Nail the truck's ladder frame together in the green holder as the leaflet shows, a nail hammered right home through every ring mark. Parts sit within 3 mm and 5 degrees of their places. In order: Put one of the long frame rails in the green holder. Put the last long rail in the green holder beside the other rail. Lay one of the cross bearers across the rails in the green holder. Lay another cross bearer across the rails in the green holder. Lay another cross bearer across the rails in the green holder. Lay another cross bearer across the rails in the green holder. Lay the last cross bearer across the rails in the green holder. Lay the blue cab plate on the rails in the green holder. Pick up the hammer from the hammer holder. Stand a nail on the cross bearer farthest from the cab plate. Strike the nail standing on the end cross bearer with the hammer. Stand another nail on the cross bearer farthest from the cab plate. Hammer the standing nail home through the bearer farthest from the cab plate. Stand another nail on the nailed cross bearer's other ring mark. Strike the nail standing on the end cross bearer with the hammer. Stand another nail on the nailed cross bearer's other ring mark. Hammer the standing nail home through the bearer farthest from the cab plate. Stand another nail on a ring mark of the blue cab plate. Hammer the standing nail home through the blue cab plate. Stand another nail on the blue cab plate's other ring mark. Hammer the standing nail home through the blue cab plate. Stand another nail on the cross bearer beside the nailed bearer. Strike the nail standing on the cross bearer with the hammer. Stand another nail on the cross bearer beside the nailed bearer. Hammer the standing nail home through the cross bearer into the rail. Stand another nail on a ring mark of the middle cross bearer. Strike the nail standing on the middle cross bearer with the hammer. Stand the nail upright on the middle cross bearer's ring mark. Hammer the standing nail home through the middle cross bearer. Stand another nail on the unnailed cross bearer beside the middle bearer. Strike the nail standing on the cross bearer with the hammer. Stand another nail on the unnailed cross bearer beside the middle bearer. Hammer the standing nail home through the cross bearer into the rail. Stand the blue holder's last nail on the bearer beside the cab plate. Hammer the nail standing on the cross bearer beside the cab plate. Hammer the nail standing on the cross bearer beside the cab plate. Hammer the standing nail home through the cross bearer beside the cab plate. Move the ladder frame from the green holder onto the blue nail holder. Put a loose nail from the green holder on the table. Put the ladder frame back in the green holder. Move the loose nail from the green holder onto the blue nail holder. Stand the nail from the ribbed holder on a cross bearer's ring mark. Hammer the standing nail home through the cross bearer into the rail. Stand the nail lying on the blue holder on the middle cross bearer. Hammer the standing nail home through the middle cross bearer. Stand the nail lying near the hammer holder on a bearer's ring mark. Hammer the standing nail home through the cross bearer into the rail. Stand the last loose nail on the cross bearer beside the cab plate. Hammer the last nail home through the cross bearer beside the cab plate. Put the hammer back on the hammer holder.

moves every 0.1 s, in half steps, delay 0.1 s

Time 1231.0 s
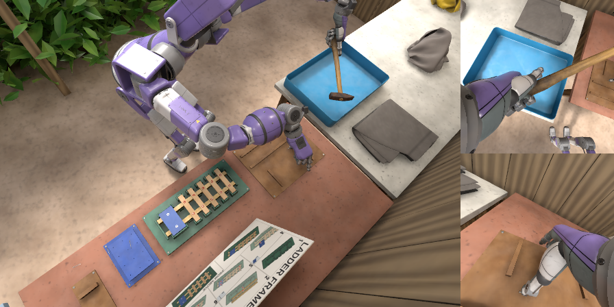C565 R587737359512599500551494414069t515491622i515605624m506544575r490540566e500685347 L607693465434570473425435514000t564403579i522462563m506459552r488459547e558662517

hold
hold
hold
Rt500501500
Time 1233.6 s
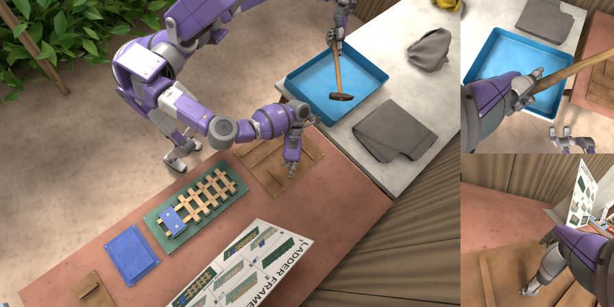C565 R576736352509599489478492403069t516490623i515605624m506544575r490540566e507688356 L607693465434570473425435514000t564403579i522462563m506459552r488459547e558662517

R482502498498532502500
R482500500498532502500t499502500
R482500500498530502500
R482502500498530502500
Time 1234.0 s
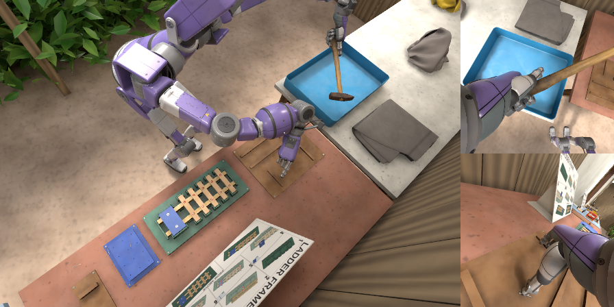C565 R572736352505599487456491411069t515490623i515605624m506544575r490540566e510687360 L607693465434570473425435514000t564403579i522462563m506459552r488459547e558662517

R480502502498530502500t499502500
R481500504498530502500
R481500504498532502500
R481502504498532502500
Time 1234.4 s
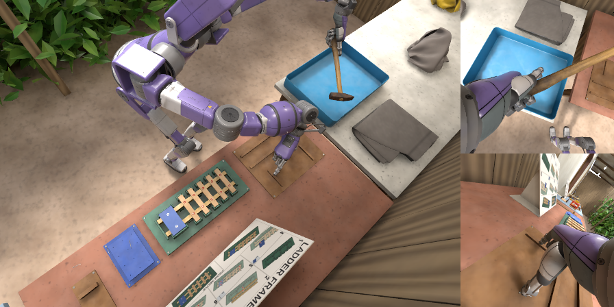C565 R568736352502599486437490423069t515491623i515605624m506544575r490540566e512682363 L607693465434570473425435514000t564403579i522462563m506459552r488459547e558662517

R483502506498530502500
R487500505500520502500
R494500501500508502500
hold
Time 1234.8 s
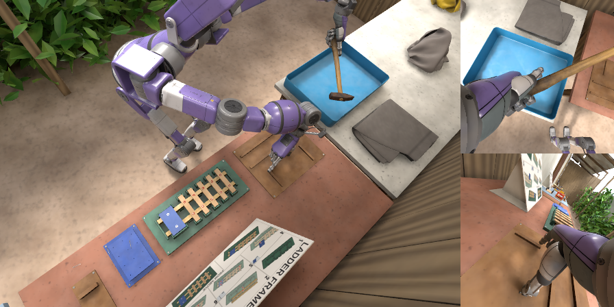C565 R566736353499599485426489434069t515491623i515605624m506544575r490540566e513679366 L607693465434570473425435514000t564403579i522462563m506459552r488459547e558662517

Rt500501500
Re504494504
hold
hold
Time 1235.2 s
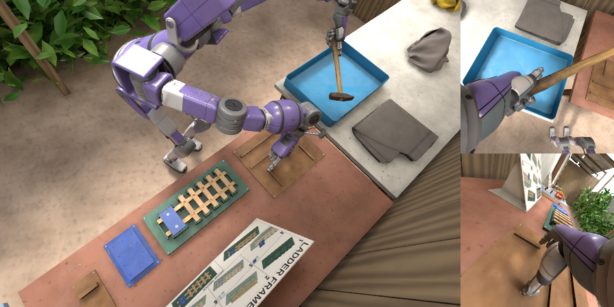C565 R566736353499599485426489434068t515491623i515605624m506544575r490540566e513678366 L607693465434570473425435514000t564403579i522462563m506459552r488459547e558662517

R500502500
Rt501501500
hold
hold
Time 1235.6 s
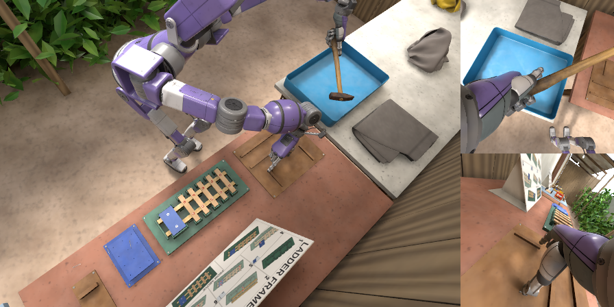C565 R566736353499599485426489434068t515492622i515605624m506544575r490540566e513678366 L607693465434570473425435514000t564403579i522462563m506459552r488459547e558662517

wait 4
Rt502500500
hold
hold
hold
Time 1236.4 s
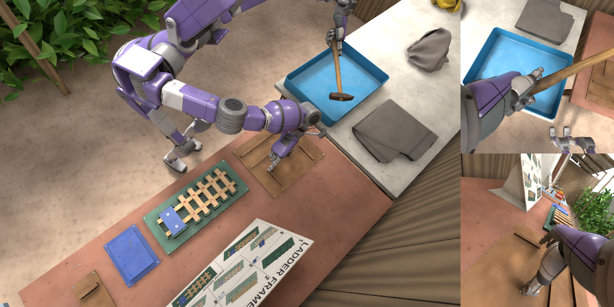C565 R566736353499599485426489434068t515491622i515605624m506544575r490540566e513678366 L607693465434570473425435514000t564403579i522462563m506459552r488459547e558662517

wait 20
Rt502500500
hold
hold
hold
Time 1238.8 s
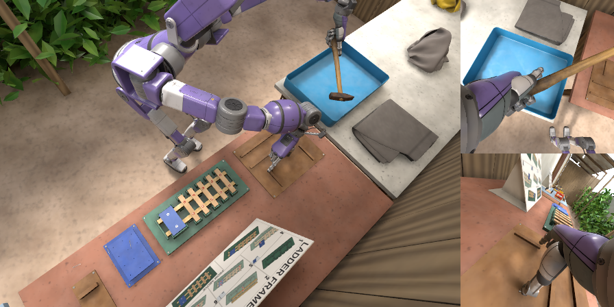C565 R566736353499599485426489434068t516491622i515605624m506544575r490540566e513678366 L607693465434570473425435514000t564403579i522462563m506459552r488459547e558662517

hold
hold
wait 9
R500494500
R500486500
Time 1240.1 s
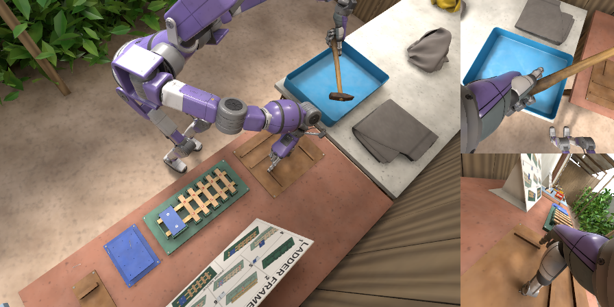C565 R566736353499599485426489434068t516491622i515605624m506544575r490540566e513678366 L607693465434570473425435514000t564403579i522462563m506459552r488459547e558662517

R500474500t500499501e500474504
R500466500t498497501e499466506
R500460500e501468506
R498464500e502472504
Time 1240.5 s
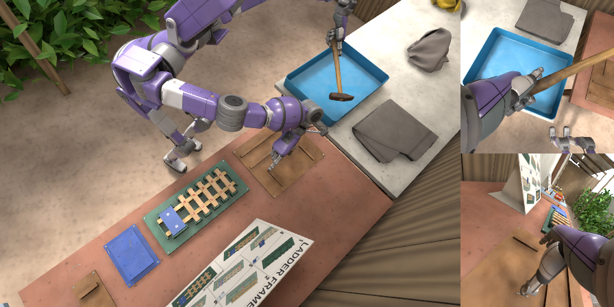C565 R566730353499599485426489434071t516489623i515605624m506544575r490540566e513672367 L607693465434570473425435514000t564403579i522462563m506459552r488459547e558662517

R498478500
hold
R500498500
Rt500499500
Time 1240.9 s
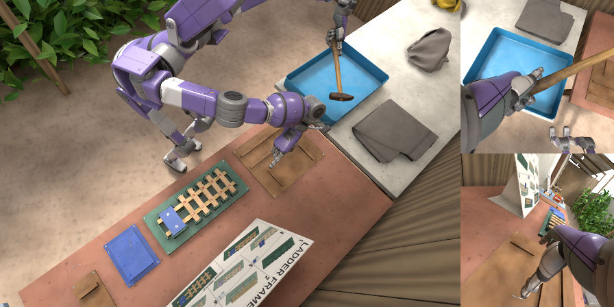C565 R566726353498599485426489434071t515488623i515605624m506544575r490540566e513670367 L607693465434570473425435514000t564403579i522462563m506459552r488459547e558663517

hold
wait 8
R502500502500492500500t500505502i500498501
R504500504502480500500t500510502i500492502
R503500508502472500500t500513501i500489501
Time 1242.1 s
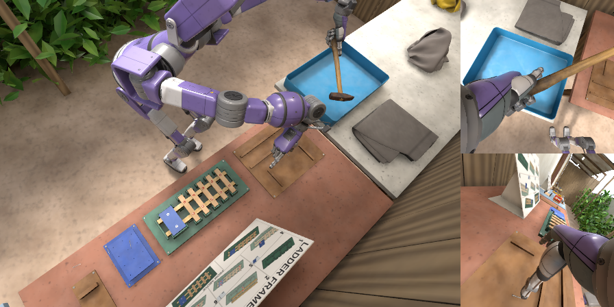C565 R566726354499599485429489431069t515490624i515604624m506544575r490540566e512669366 L607693465434570473425435514000t564403579i522462563m506459552r488459547e558663517

R505500509504466500500t500511500i500488501
R507500509504462500500t500509496i500489494
R507500509502464500500t500509490i500488487
R505500511502464500500t500512483i500488483e486478484
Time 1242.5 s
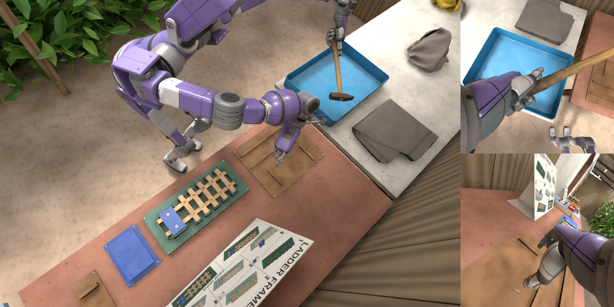C565 R567727355502599488449490415045t516505623i516587623m506544575r490540566e509666362 L607693465434570473425435514000t564403579i522462563m506459552r488459547e558663517

R505500511504462500500t500509486i501490488
R505500509504464500500t500511491i501490494
R507498509504464500500t501511497i501490499
R507500509504464500500t501510499i501489500
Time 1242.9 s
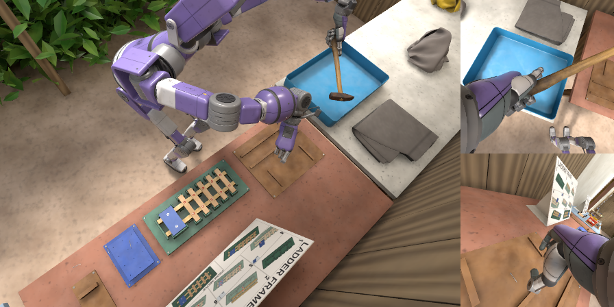C565 R569727358505599491474492404025t516519607i516573608m506544575r490540566e506662358 L607693465434570473425435514000t564403579i522462563m506459552r488459547e558663517

R507500509504464500500t501509499i501489500
R505500509502464500500i501495500
R505500507502464500500t501504500i501496500e480486480
R505502507504462500500t500501500i500499499
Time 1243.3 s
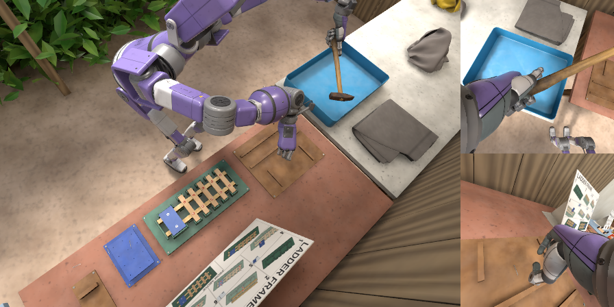C565 R570727360506600494502494400009t517529606i518563608m506544574r490540566e502660353 L607693465434570473425435514000t564403579i522462563m506459552r488459547e558663517

R505502507504462500500t500499499i501493497m500500499r500500499
R505504507504462500500t500499500i500499500m501500500r500499500
R506502505502464500500t500503500r500500501
R506502505502464500500t501508498i501495498m500500499r500500499e476492479
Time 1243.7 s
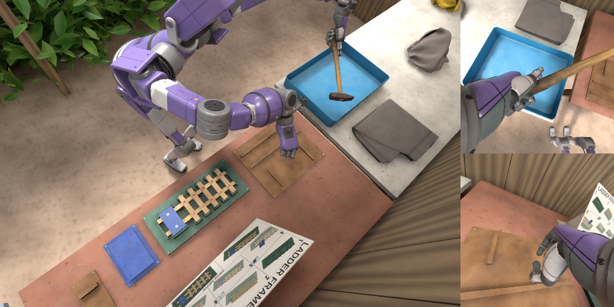C565 R572727361507600498530496405007t517529606i518559607m506544574r490540566e498659348 L607693465434570473425435514000t564403579i522462563m506459552r488459547e558662517

R506502505504464500500t500501500i499501500m499500500r500501500
R504502502504464500500t500501499i500499499
R504502502502464500500t500499501i499504501m500500501r500500501
R506504503502464500500i500502501
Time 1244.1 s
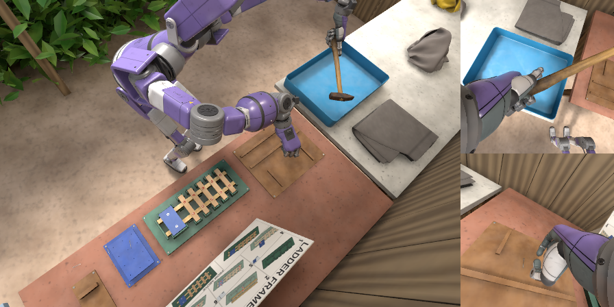C565 R573728362506600502555498416003t517533605i518559607m506544574r490541566e493659344 L607693465434570473425435514000t564403579i522462563m506459552r488459547e558662517

R506504503504464498500
R504504500504462498500
R504502500502464500500e478504481
R504504502502464500500
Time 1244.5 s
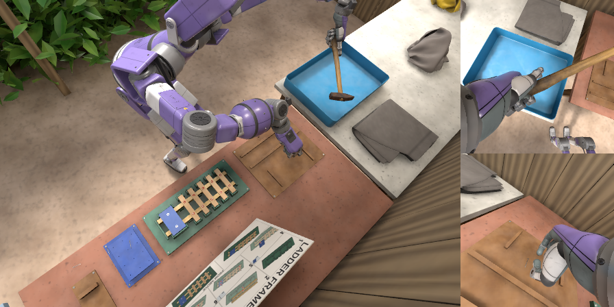C565 R574729363505600505576500435003t518533606i518561608m506544574r490540566e488661339 L607693465434570473425435514000t564403579i522462563m506459552r488459547e558662517

R504504500502464500500
R504504500504464500500
R504504498504464500500e481506486
R504506498502462500500
